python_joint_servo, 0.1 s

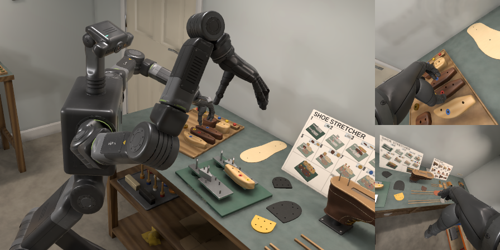R joints 129 48 -64 82 -94 115 -147, 421 -305 579, 0 0 -100, 100 0 0, 96, tips 15 -12 123, 21 106 124, 4 106 125, -13 107 122, -28 104 102. L joints 90 81 -102 115 43 -74 90, 437 464 118, 4 3 -100, -70 -71 -5, 50, tips 15 -14 124, 24 -79 126, 6 -79 125, -10 -40 66, -21 -39 59. Torso joints 300. Base. Camera 212 -1266 1022, 7 88 -47, 100 -5 6
right.servo_j([2.250, 0.832, -1.121, 1.424, -1.642, 2.015, -2.567])
right.gripper.move(0.096)
right.move_thumb(0.015, -0.012, 0.123)
right.move_index(0.021, 0.106, 0.124)
right.move_middle(0.004, 0.106, 0.125)
right.move_ring(-0.013, 0.107, 0.122)
right.move_little(-0.028, 0.104, 0.102)
left.servo_j([1.578, 1.414, -1.777, 2.000, 0.755, -1.289, 1.572])
left.gripper.move(0.050)
left.move_thumb(0.015, -0.014, 0.124)
left.move_index(0.024, -0.079, 0.126)
left.move_middle(0.006, -0.079, 0.125)
left.move_ring(-0.010, -0.040, 0.066)
left.move_little(-0.021, -0.039, 0.059)
torso.move(0.300)
base.move(0.000, 0.000, 0.000)

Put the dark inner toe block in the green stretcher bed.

right.servo_j([2.241, 0.838, -1.122, 1.435, -1.641, 2.009, -2.563])
left.servo_j([1.507, 1.423, -1.825, 1.948, 0.675, -1.194, 1.626])
left.move_index(0.024, -0.080, 0.126)
torso.move(0.303)
